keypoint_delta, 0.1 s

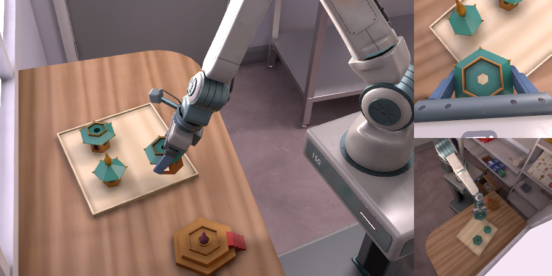R -106 893 850, -47 88 7, 15 0 99, 90. Camera 1805, 0 70 71, 100 1 0

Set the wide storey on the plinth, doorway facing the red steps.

R508497500517501486480501476
